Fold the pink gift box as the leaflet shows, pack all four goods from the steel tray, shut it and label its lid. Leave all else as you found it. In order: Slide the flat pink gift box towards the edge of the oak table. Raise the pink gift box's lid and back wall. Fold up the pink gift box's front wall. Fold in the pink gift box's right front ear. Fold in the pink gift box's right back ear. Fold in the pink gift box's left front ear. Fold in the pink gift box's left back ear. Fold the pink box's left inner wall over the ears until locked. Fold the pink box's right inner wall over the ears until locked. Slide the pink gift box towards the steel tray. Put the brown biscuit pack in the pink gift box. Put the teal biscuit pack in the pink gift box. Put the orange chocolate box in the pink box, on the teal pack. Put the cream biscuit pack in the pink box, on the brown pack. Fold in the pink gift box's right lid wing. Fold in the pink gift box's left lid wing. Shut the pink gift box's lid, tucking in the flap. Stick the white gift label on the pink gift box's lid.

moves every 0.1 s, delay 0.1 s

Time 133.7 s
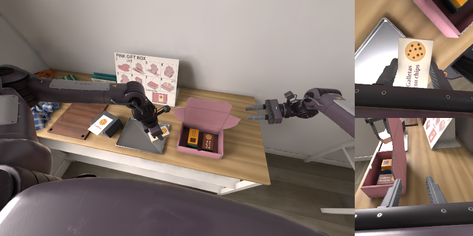C555 R586628347410540518520500598045e617564268 L482648328514599509552500415057e404553309 E512555

L544496496500481499500e545504524
L546496497501481500500e550502524
L548497499501481500500e554505520
L549499499500481500500e557507515
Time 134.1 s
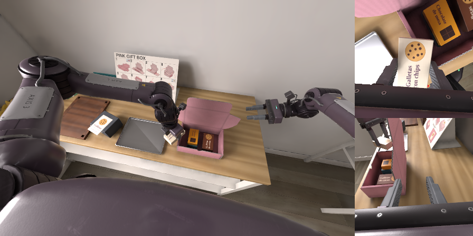C555 R586628347410540518520500598045e617564268 L502646328511598513575500433057e425554319 E512555

L549499498500481500500e558508510
L549499498500482499500e556508505
L548499498500482499500e557507500
L547499498500481499500e555506496
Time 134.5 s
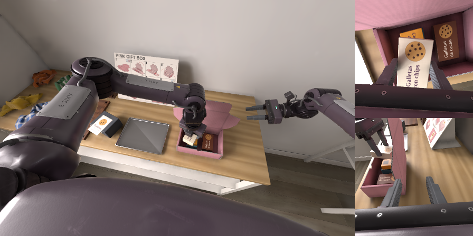C555 R585628347410540518520500598045e616564268 L524647327507599515590500457057e449558321 E512555

L546501498501481499500
L541506498501483500500
L526519499501490500500
L510531499
